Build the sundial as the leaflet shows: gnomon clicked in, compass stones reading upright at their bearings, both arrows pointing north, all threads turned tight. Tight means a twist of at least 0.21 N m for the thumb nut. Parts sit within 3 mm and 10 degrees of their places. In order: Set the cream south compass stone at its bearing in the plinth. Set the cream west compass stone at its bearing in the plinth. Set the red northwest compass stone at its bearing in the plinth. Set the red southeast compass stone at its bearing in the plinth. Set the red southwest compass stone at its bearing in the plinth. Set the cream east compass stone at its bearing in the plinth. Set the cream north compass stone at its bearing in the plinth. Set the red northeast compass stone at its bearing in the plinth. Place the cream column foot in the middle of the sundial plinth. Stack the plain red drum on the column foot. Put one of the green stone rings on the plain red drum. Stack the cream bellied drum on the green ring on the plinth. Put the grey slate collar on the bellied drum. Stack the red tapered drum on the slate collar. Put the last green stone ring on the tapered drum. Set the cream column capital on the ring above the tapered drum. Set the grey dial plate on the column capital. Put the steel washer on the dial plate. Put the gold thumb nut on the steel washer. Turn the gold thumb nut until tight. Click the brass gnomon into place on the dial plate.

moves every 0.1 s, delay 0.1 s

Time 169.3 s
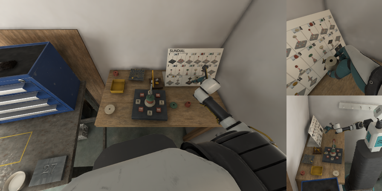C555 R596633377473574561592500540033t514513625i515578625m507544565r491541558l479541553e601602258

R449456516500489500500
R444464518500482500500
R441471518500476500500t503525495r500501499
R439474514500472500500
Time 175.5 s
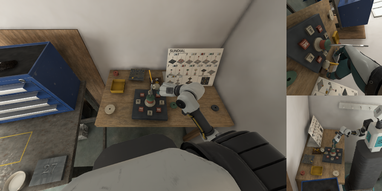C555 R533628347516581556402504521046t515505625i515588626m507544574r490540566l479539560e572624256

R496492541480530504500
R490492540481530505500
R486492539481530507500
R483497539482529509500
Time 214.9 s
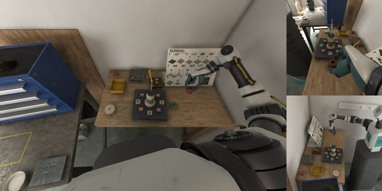C555 R564614341482587454407500537016t515525624i516568625m507544563r490541557l479541552e606583279

R442467500500509501500
R443468499500513500500r499501499l500501499
R443468499500516500500
R442468499500518501500
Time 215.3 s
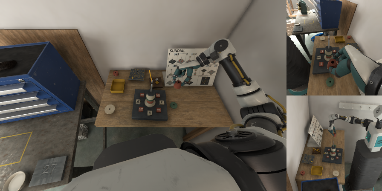C555 R544603341477587457412501548017t515525624i516568625m507545562r490542556l478542551e604585281

R443470499500518501500
R445472499499517501500
R449477499499515501500
R457484500500511500500
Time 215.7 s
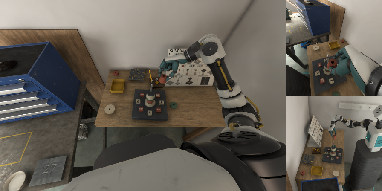C555 R522592342466586463426500568017t515525624i516568625m507545562r490542556l478542551e594594287

R467493499500507500500
R479502499500504500500
R490506499500502500500
R496504499
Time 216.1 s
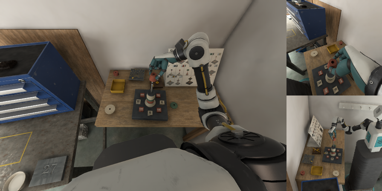C555 R511590342463586466433500574017t515525624i516568625m507545562r490542556l478542551e575606292

hold
hold
hold
hold
R499504499
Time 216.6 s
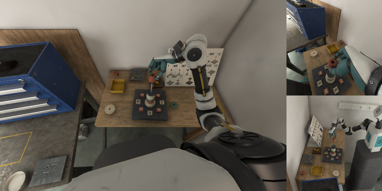C555 R510591342462586466433500574017t515525624i516568625m507545562r490542556l478542551e573608292

R499510499
R499515499500501500500
R499516500
R499518499
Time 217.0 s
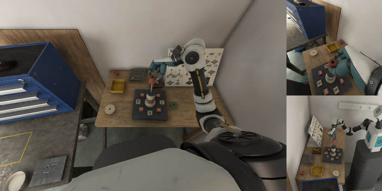C555 R510596342462586467434500575017t515525624i516568625m507545562r490542556l478542551e573610290

R499521499501500500500
R499529499
R499536499
R499536499
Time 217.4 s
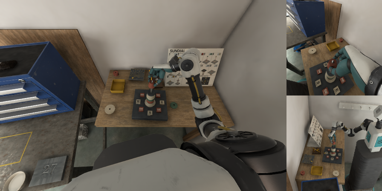C555 R510606342462586467434499575017t515525624i516568625m507545562r490542556l478542551e572614284

R499531499
R499522499
R499515499
R499507500
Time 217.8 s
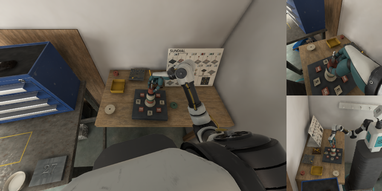C555 R510619342462586467434499575017t515525624i516568625m507545562r490542556l478542551e570619276

hold
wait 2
Rt500506499i500494499
Rt500501500i500499500
Rt500498500i500502500
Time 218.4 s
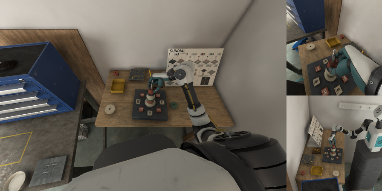C555 R510620342462587467434499575017t515524624i515569625m507545562r490542556l478542551e569620276

R500498500t500496500i500504500
R505492504t500490500i500511500m500499503r500499502l500499501
R513486509t500482500i500519500m500498507r501497503l501497503
R525486512500499500500t500485500i500515500m500499509r500499506l500499504
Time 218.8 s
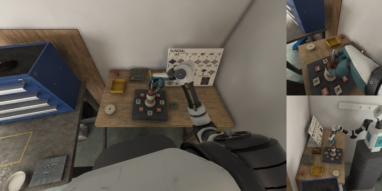C555 R511619342462587467434499575025t515520624i515574626m507545563r490542556l478542551e571619276

R535494512500497500500r500499504l500499503
R543513505500495500500m500501505r500500503l501499506
R545532498500494500500r500500502
R546545492500493500500r500500502
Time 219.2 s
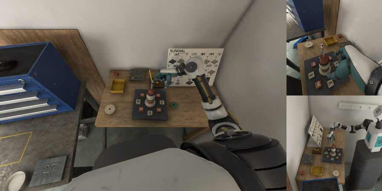C555 R527620346464587465430500572046t515505624i515589626m507544573r490540562l479539557e592605275

R545550490500492500500r500500502
R545552489500492499500r500500502
R543551490500492499500r500500502
R537549491500494499500
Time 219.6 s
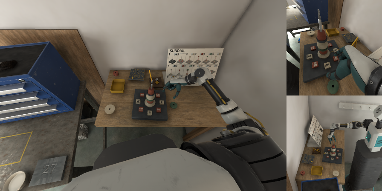C555 R545640343468587462423500564047t515504624i515589626m507544574r490540565l479539559e599600269

R527543493500495500500r500500501
R516533495
R507522497m500500501
R502511499
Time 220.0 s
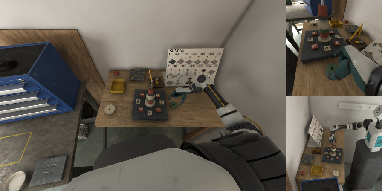C555 R555656340470586459419500559047t515504624i515589626m507544574r490540566l479539559e596604268

hold
hold
hold
hold
hold
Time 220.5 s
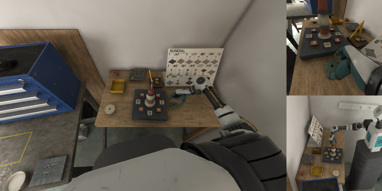C555 R556658340470586460419500559047t515504624i515589626m506544575r490540566l479539559e595605269

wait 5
R500506500
R500514499
R499518499
R499515500
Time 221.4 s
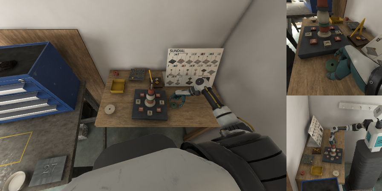C555 R556662340470586460419500559047t515504624i515589626m506544575r490540566l479539559e594606269

R499508500
R499502499
hold
hold
hold
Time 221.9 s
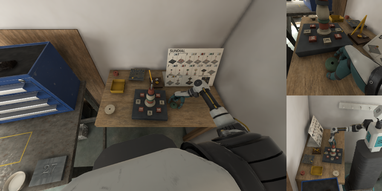C555 R556666340470587460419500559047t515505624i515589626m506544575r490540566l479539559e591608269

Rt500506500i500496500
hold
Ri500496500
Rt499505500i500496500
Rt499505500i500496500
Ri500496500
Rt499504500i500495500
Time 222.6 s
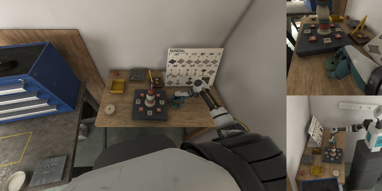C555 R556665340470586460419500559036t516511624i515582626m506544574r490540566l479539559e591608269

Rt499499500i499500500
Rt500504500i500496500m500500499
Rt500508499i501492499m500500497r500501498l500501498
R499498500t500512499i501489499r500500497l501500497
R498489500m500500497r500500497l501500497
R496477501t500513499i501488499m500500497r500500497l501500497
R490462504m500500497r500500497
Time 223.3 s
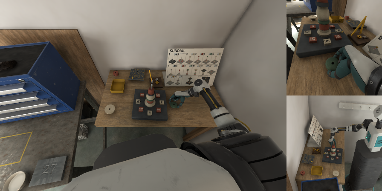C555 R556662340470587460419500559034t515513624i515580625m507544570r490540562l479539556e593607269

R483451507500501500500m500500497r500500497l500500498
R476443510m500500497r500500497l500500498
R472442511500501500500t500510499i500491499m500500497l500500498
R473448510500501500500t500508499i500492499m500500497r500501498l500501498
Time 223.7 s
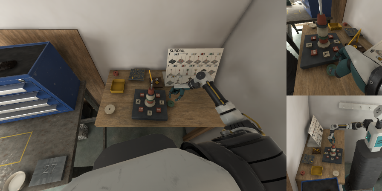C555 R547641344470587460420500560015t516526623i516568624m507544567r490540559l479539553e596602272

R480461508t499499501i498499501m500499508r500500507l500500506
Rt499499501i499500501
R497494500t499500501i499500501
Rt500503501i500496501l500500502
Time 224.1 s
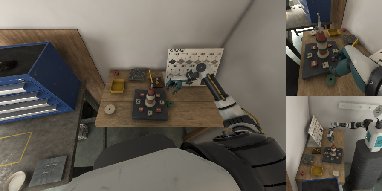C555 R543632346470587460420500561012t515527624i515565625m507543573r491540565l479539558e596601275

Rt500504500i500496500
Rt500504500i501494500
Rt500505500i501494500
Ri501495500
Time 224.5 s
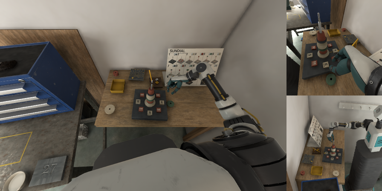C555 R543632346470587460421500561003t515533624i516559626m507543574r490540566l479539559e596601275

Rt500504500i501494500
Rt500504500i501494500
Rt500504500i501493499
Rt500501500i499500500m500500501
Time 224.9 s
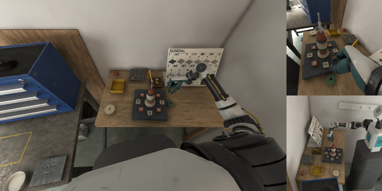C555 R543632346470587460420500561000t515537624i517553626m507543574r490540566l479539559e596601275

Rt499488503i499516503m499501513
Rt500472503i500536503m498517537
Rt500462500i503543499m499541546
Rt501468497i506532497m501555533
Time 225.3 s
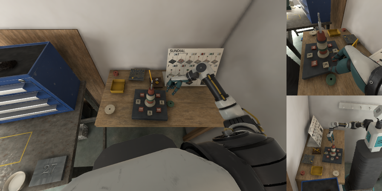C555 R543632346470587460421500561029t515519628i516577629m505550602r490540566l479539559e596601275

Rt500475496i506520496m501542514
Ri505513497m501522502
Rm501512500
hold
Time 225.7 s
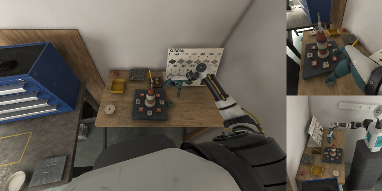C555 R543632346470587460421500561096t515489623i523603625m506601626r490540566l479539559e596601275

Rm500504500
hold
R500498499t500515501i500487501m500489500
R501497498501501499500t500517501i500485501m500488500
R504501497502505498500i500487500m500489500
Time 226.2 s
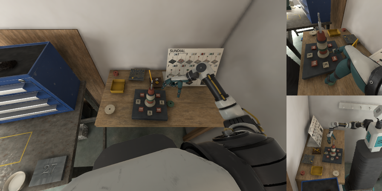C555 R543632346470587460421500561096t515491624i524602625m506604626r490540566l479539559e596601275

R506512496505511496500t500505500i500496500
R508522494507518493500i500498500m500495500
R508526493509524489500t500501500m500500499
R507526493509527488500t500500501m500496500
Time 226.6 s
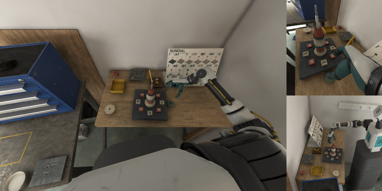C555 R546638345470591472433501574071t515505624i524589625m506592625r490540566l479539559e605595264

R504524493509526488500t500499500
R503523494508525487500t500499500
R503524496506524487500t500500499
R503526498505523487500
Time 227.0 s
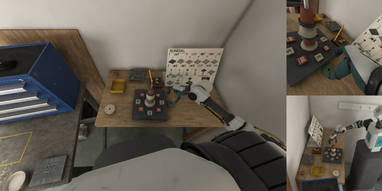C555 R548647343479597490459500591069t515504625i524589625m506589625r490540566l479539559e602601253

R501525498503518490500
R499521499501511493500
R499513500500505496500
Rt500500501
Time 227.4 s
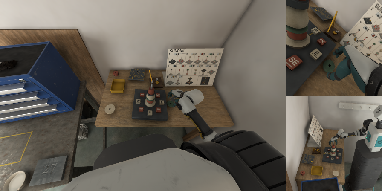C555 R550657343491600499484500599069t515505624i524589625m506589625r490540566l479539559e581621243

hold
hold
hold
hold
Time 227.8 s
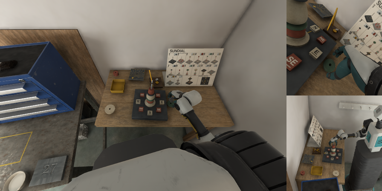C555 R550658343492600499484500599069t515505625i524589625m506589625r490540566l479539559e581621243

R499499500
hold
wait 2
R499507500
R500514500
